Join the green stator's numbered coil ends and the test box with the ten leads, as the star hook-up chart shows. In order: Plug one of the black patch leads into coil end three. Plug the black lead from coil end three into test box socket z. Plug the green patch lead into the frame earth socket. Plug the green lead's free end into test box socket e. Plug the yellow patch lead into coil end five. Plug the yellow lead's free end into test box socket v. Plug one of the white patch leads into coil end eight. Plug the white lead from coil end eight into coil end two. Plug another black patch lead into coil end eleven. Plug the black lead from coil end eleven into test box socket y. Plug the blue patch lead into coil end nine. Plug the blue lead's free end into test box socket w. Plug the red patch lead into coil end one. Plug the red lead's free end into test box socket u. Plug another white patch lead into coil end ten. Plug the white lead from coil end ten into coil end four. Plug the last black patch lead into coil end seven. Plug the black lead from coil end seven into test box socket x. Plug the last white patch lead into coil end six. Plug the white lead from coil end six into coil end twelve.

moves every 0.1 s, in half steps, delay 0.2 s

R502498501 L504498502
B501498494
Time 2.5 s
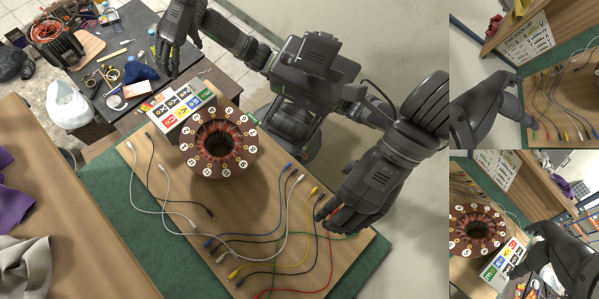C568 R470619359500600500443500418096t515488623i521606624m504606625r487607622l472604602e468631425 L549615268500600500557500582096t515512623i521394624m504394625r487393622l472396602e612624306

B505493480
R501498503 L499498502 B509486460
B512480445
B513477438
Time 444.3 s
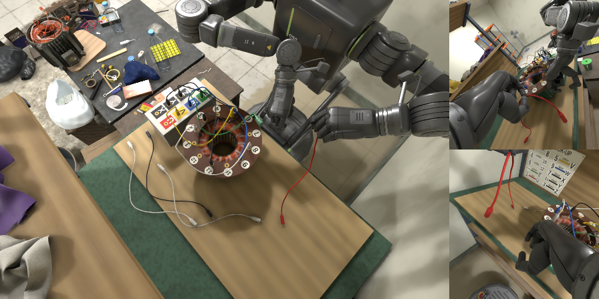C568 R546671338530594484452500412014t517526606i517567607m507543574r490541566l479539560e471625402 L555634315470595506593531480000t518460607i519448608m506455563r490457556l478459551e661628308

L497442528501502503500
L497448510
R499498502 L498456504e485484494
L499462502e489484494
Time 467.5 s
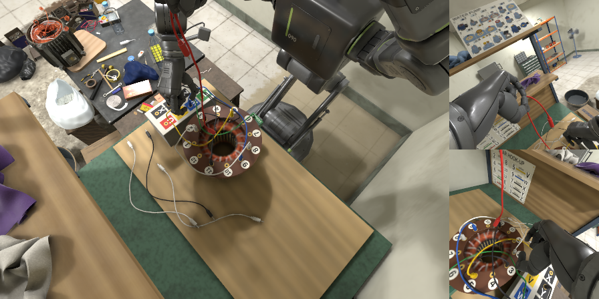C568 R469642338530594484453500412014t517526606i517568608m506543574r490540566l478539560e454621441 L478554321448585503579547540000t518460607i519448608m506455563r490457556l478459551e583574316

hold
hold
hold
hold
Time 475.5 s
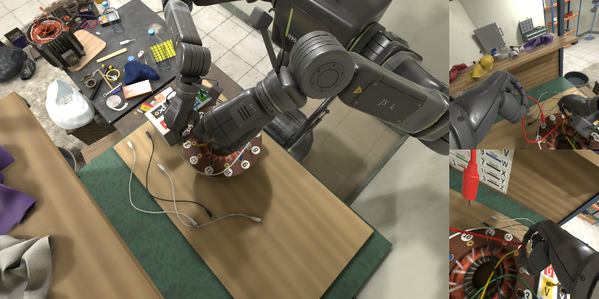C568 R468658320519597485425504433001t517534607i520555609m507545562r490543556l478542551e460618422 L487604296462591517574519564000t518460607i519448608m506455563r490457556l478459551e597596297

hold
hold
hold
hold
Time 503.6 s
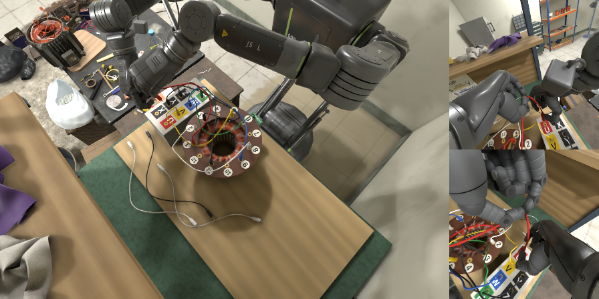C568 R445642345547588497461518410013t517527606i518566608m506544574r490540566l478539559e454619440 L446617338463591517574518565000t518460607i519448608m506455563r490457556l478459551e556592320

hold
hold
R505496498
hold
hold
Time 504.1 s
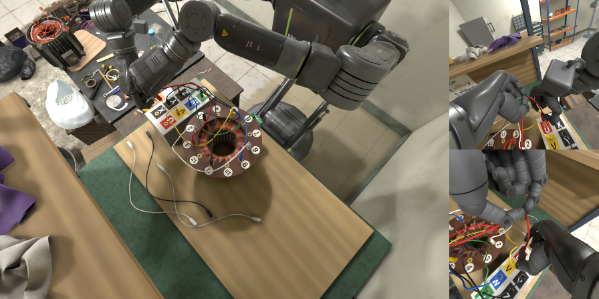C568 R445642345547588497461517410013t517527606i518566608m506544574r490540566l478539559e454619440 L446617338463591517574518565000t518460607i519448608m506455563r490457556l478459551e556591320

hold
R503496504
R502496505
hold
R504496502
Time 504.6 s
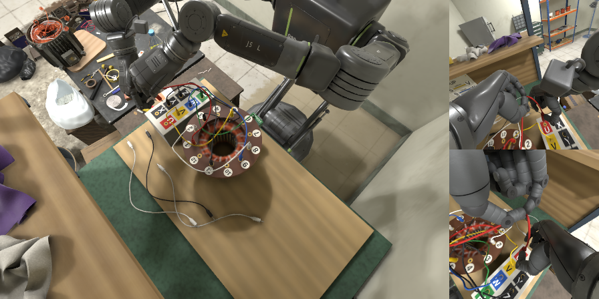C568 R445641345547588497461517410013t517527606i518566608m506544574r490540566l478539559e454619440 L446617338463591517574518565000t518460607i519448608m506455563r490457556l478459551e556591319

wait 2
Rt500502500i500497500
Rt500505500i500495500
Ri500495500
Ri501495500
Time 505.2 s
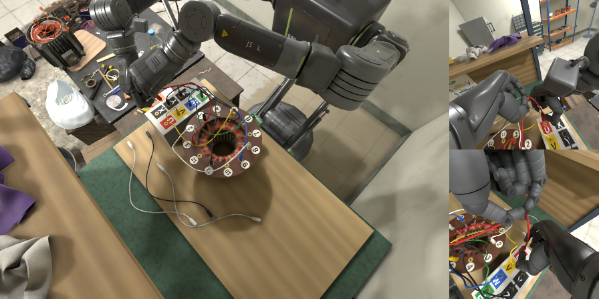C568 R445641346547588497461517410012t517528606i518565608m506544574r490540566l478539559e454619440 L446617338463591517574518565000t518460607i519448608m506455563r490457556l478459551e556591319

Rt500502500i501495500
Rt500502500i501495500
Rt500502500i500495500
Rt500503500i500495500
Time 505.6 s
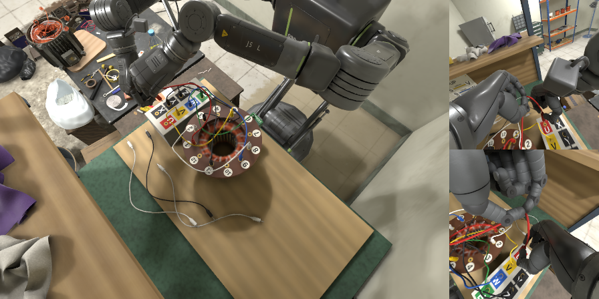C568 R445641346547588497461517410004t517532606i519558608m506544574r490540566l478539559e454619440 L446617338463591517574518565000t518460607i519448608m506455563r490457556l478459551e556591319

Rt500502500i500497500
Rt500505497i501494496m500500499r500500499l500500499
Rt502512493i503489492m500500497r500500497l501500497
Rt502517489i504484488
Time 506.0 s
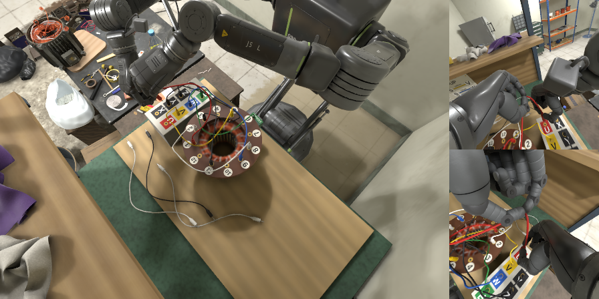C568 R445641346547588497461517410001t517534607i518555609m507544574r490540566l478539559e454619440 L446617338463591517574518565000t518460607i519448608m506455563r490457556l478459551e556591319

Rm500500497r500500497l501501497
Rt502519489i504483489m500500497r500500497l501501497
Rt501515492i503486492m500500497r500500497
Rt500510495i502491495m500500497r500500497l500500498
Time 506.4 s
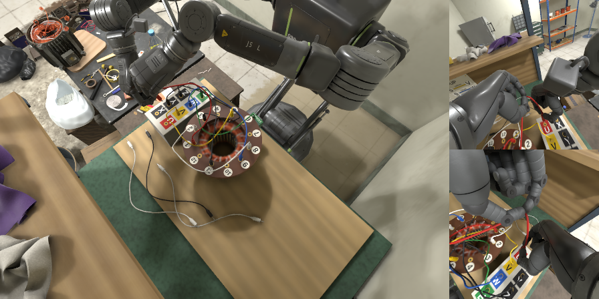C568 R445641346547588497461517410001t518534607i519555608m507544570r490540563l479539556e454619440 L446617338463591517574518565000t518460607i519448608m506455563r490457556l478459551e556591319

Rm500500497r500500497l500500498
Rt500507496i501493496
Rt500502499i500498499m500500501r500500501l501500500
Rt500499500i499500500m500500502l500500501
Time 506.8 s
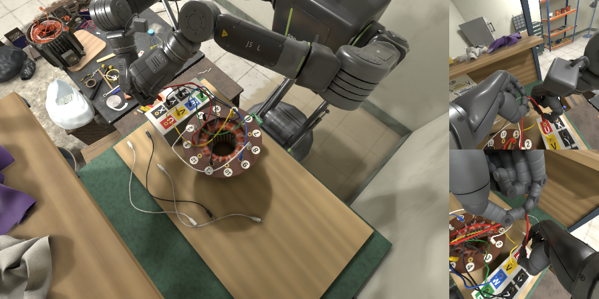C568 R445641346547588497461517410001t517534607i519555609m507544567r490540559l479540553e454619440 L446617338463591517574518565000t518460607i519448608m506455563r490457556l478459551e556591320

Rt501498500i500501500
Rt501497500i500502500l500500501
Rt500497500i499503500
Rt499494500i499510499m500500502r500500502l500500502
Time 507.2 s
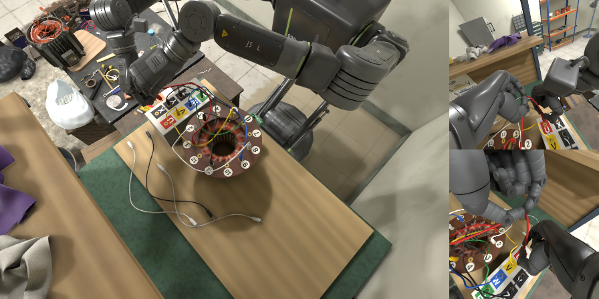C568 R445641346547588497461517410003t518532607i518556609m507544568r490540560l479540554e454619440 L446617338463591517574518565000t518460607i519448608m506455563r490457556l478459551e556591320

Rt499493501i499511499l501499503
Rt499496499m500500502r500500502
Rt500500499m500500504r500500502l500499502
Rr500500502l500500502
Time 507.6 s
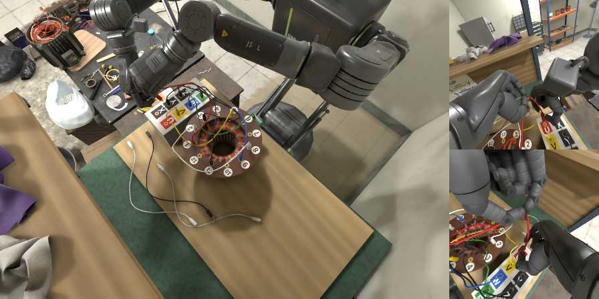C568 R445641346547588497461517410015t517525608i517566608m507544570r491540562l479539556e454619440 L446617338463591517574518565000t518460607i519448608m506455563r490457556l478459551e556591319

Rm499500503r500500502
hold
Rr499500502l500500501
Rl500500501
R501498503r500501501
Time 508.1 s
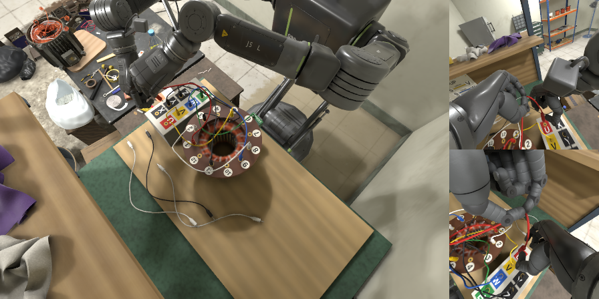C568 R445641346547588497461517410015t517526606i517568608m506544574r490540566l479539559e454619440 L446617338463591517574518565000t518460607i519448608m506455563r490457556l478459551e556591319

R489502508
R477504517
R469506524
R468504526
R482502518
